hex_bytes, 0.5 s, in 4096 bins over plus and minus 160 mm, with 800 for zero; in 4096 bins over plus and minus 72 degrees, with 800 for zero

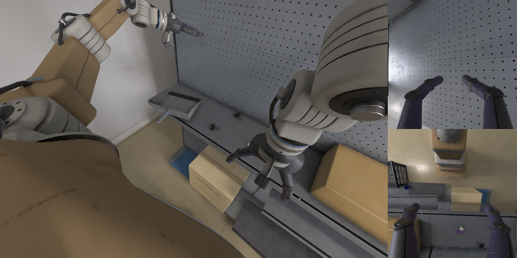R 154 346 142, 0 100 0, -76 0 66, 126, tips 0 -74 146, 0 74 147. L 16 186 719, 86 33 38, -40 0 91, 36, tips 0 27 146, 0 -26 147. Camera 1555, 0 76 65, 100 0 0

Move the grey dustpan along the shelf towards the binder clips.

7FE7FB7FF80080080000080080080080080080091A5D270B58BABD78CB62800800800800800800
